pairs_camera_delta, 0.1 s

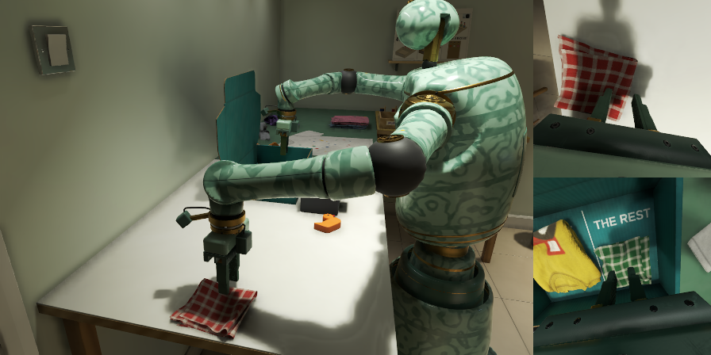R 64 -99 1323, -4 92 39, 23 -37 90, 20. L -76 209 724, -1 95 32, 33 -30 89, 36. Base. Camera 1266, 0 -93 -37

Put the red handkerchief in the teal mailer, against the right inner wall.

R: position x=+0 y=+0 z=+0 rotation rx=+0.1 ry=+0.0 rz=+0.0 | L: position x=+1 y=+9 z=+3 | base forward=+0 left=+0 turn_left=+0.0
